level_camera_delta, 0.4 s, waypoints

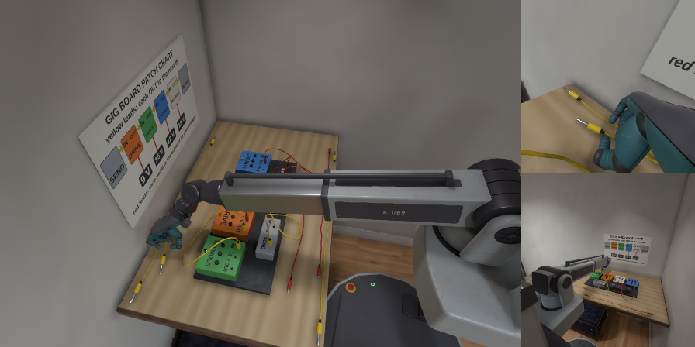R -313 855 485, 0 94 -35, -100 -1 -1, 10, tips 17 27 104, 18 68 106, 7 36 86, -9 31 78, -18 32 70. Base. Camera 902, -1 72 69, 100 1 0

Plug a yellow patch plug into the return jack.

R484524496501499499499t500500500i500500499m500500500r500500500l500500501 B500500500
